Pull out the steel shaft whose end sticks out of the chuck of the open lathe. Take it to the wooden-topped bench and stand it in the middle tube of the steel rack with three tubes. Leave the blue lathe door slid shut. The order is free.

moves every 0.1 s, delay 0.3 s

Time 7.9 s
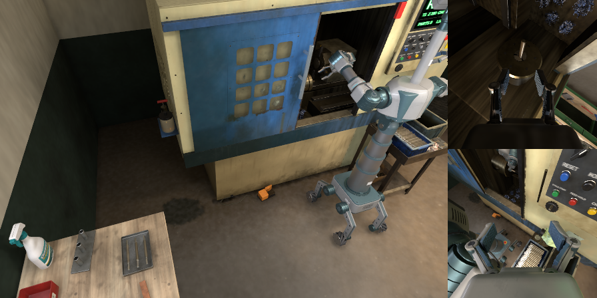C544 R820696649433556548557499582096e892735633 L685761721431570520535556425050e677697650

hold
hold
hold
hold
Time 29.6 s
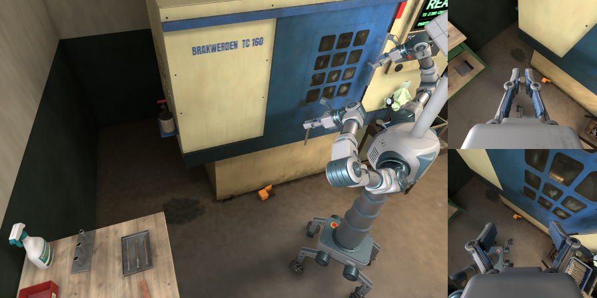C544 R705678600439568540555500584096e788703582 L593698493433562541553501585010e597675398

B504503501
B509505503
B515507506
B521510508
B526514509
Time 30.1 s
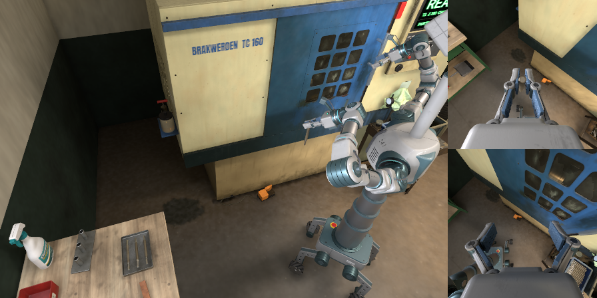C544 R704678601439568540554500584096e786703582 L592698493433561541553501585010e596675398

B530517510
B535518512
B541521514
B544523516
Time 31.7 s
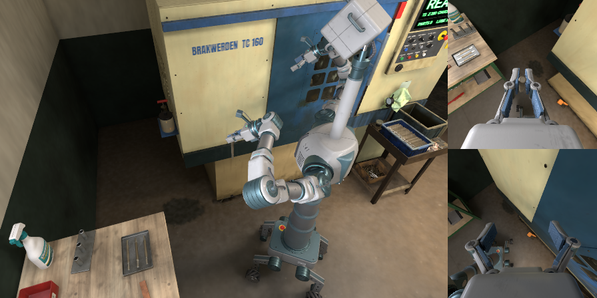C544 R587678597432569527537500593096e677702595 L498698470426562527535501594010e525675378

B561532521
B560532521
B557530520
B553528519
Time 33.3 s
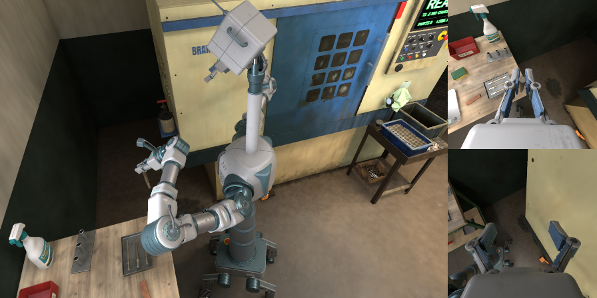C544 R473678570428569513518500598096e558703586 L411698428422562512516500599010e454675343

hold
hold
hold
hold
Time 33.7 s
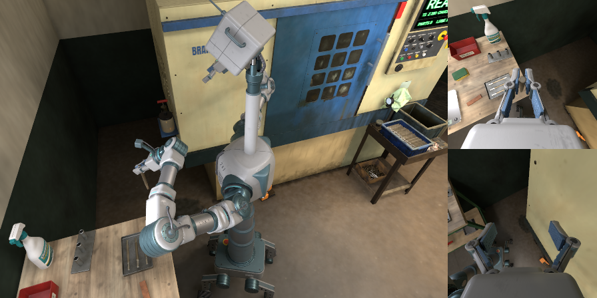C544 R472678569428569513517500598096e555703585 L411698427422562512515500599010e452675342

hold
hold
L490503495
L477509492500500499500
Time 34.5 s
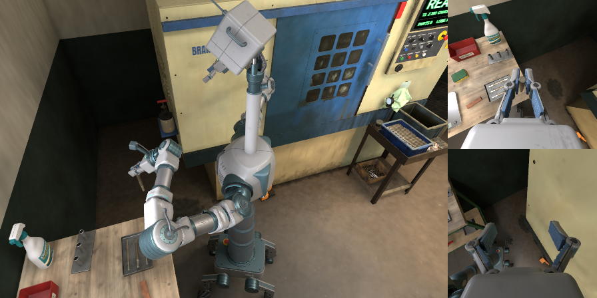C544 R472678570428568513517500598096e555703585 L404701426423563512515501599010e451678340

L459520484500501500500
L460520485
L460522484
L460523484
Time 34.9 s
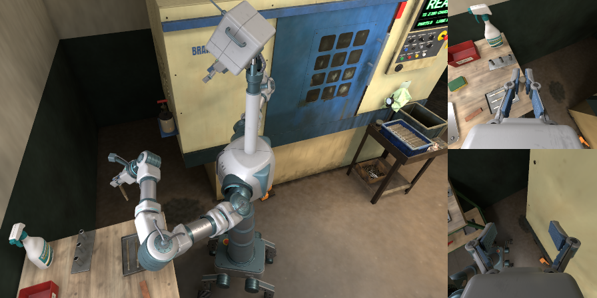C544 R472678570428569513517500598096e555703585 L387709420424563512515500599010e449686337

L461524483e494514500
L463524483e494513501
L464524482500500502500e493514502
L464525482e493513503
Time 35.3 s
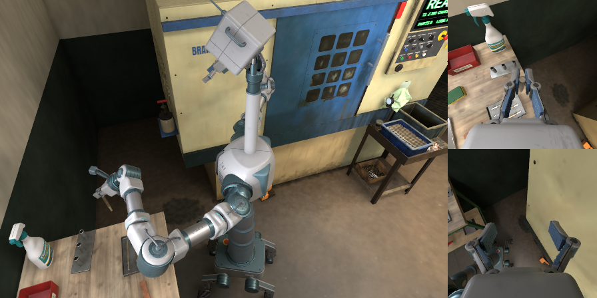C544 R472678570428569513517500598096e555703585 L366721413424564512516500599010e445694336

L463526481
L463526481501501501500
L464526481
L465524482
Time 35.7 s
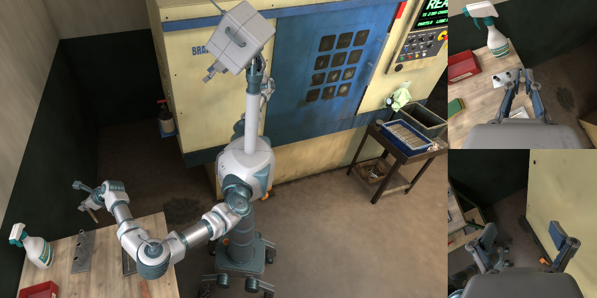C544 R472678570428568513517500598096e555703585 L349733405423563512516501599010e443700337

L470520484501500502500
L477515488
L483510491
L489506494
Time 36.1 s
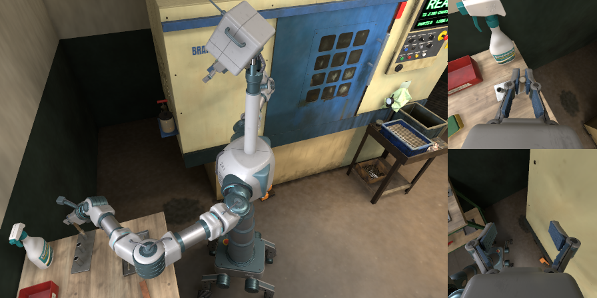C544 R472678570428569513517500598096e555703585 L333745397423563513516500599010e438706340

L495501497500501501500
hold
hold
hold
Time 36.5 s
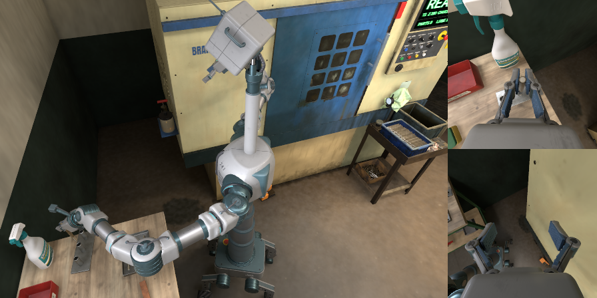C544 R472678570428569513517500598096e555703585 L326750394423562513517500599010e435710343

hold
L501499499
L502501499e500498501
L505505498500500501500
L506509497
L505516496501500501500
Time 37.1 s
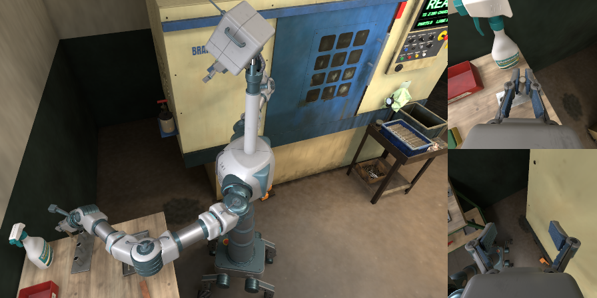C544 R472678570428569513517500598096e555703585 L325750394422561514517500598010e435710343

L503520498
L502521499
L502521499
L502521499
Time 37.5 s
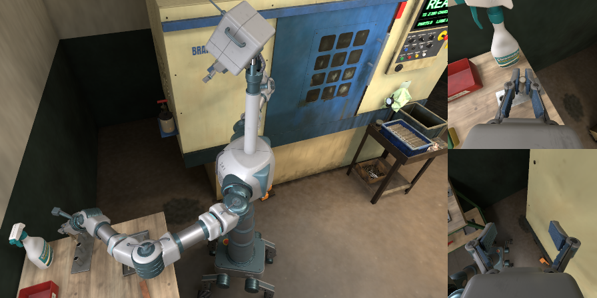C544 R472678570428568513517500598096e555703585 L327755393421560514517500599010e436712342

L502518499e496508504
L502514499e498504503
L501508500
L501502500
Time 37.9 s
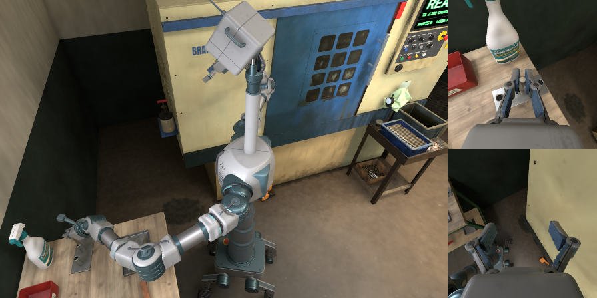C544 R472678570428569513517500598096e555703585 L327764393421560514517500599010e436717342

hold
hold
hold
hold
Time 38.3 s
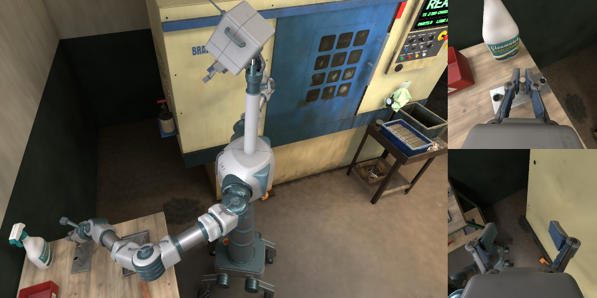C544 R472678570428569513517500598096e555703585 L327770393421560514517500599010e435718343

L502497499
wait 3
L501499500
L501501500
L501503500
L501504499
L501498499
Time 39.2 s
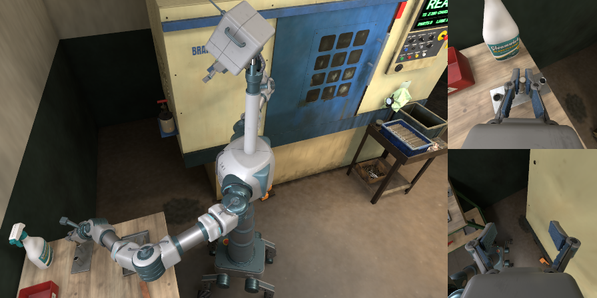C544 R472678570428569513517500598096e555703585 L327770393421560514517500599010e435718342

hold
hold
hold
hold
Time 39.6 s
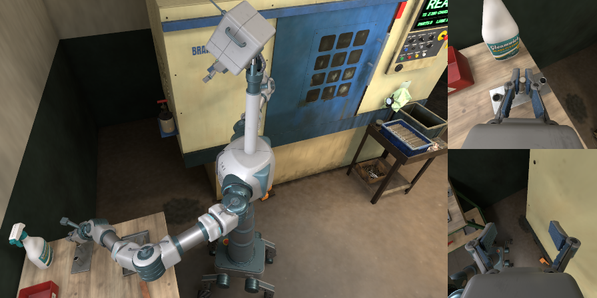C544 R472678570428568513517500598096e555703585 L327771393421560514517500599010e435719343

hold
L502498499500500500530
hold
hold
hold
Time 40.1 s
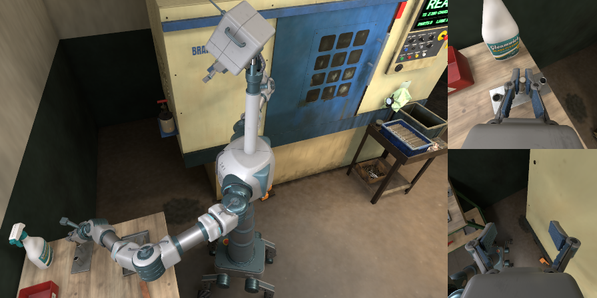C544 R472678570428569513517500598096e555703585 L327771393421560514517500599010e435719343

L501499499500500500520
L505494498
L512486497500500500540
L521475496500500500535
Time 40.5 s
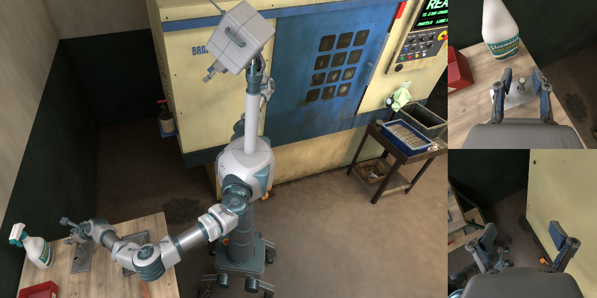C544 R472678570428569513517500598096e555703585 L327771393421560514517500599040e435719343

L528466494
L532461493
L533460494e521484480
L529464495500500500500e518487484
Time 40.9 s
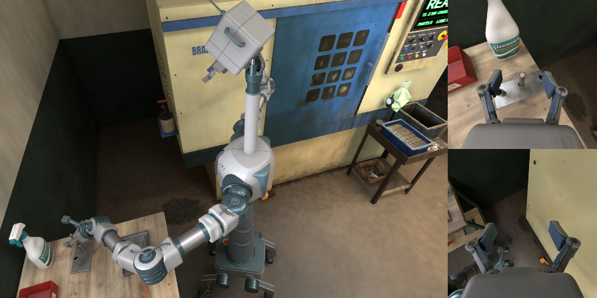C544 R472678570428569513517500598096e555703585 L332765392421560514517500599084e439716338

L523471495e515490488
L515481496
L507492498
hold
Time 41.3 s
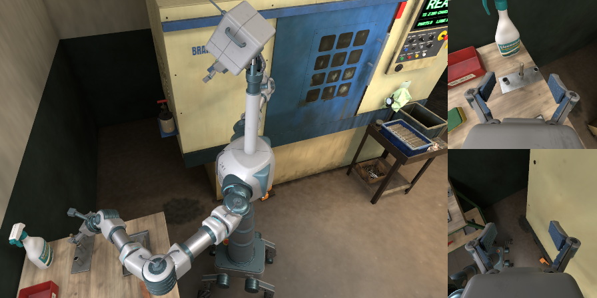C544 R472678570428568513517500598096e555703585 L345749390421560514517500599096e448711329

hold
hold
hold
hold
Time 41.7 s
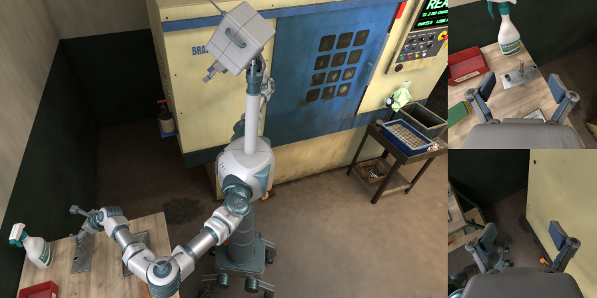C544 R472678570428569513517500598096e555703585 L349744389421560514517500599096e451709327

hold
hold
hold
hold
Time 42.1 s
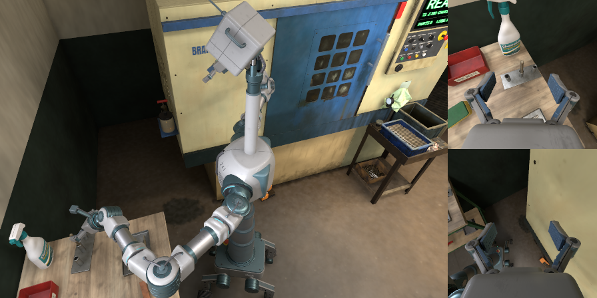C544 R472678570428569513517500598096e555703585 L349744389421560514517500599096e451709327

hold
hold
hold
hold
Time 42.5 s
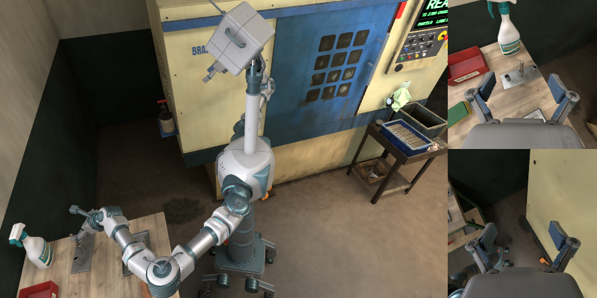C544 R472678570428569513517500598096e555703585 L349744389421560514517500599096e451709327

done
